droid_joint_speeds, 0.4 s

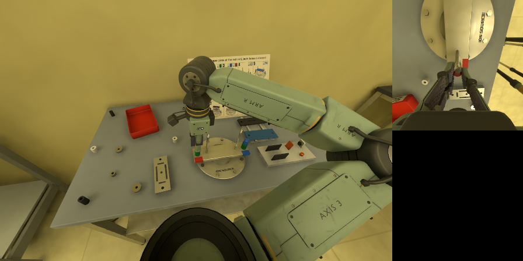R joints 69 105 -63 131 -60 100 -33, 535 7 954, -1 0 -100, -98 -20 1, 16. Torso joints 598. Base. Head 2 45. Camera 237 2 1330, 70 2 -71, 3 -100 0

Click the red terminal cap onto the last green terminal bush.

[0.01, -0.01, -0.02, 0.02, -0.02, -0.01, 0.00, 0.90, 0.000, 0.000, 0.000, 0.000, 0.00, 0.00]
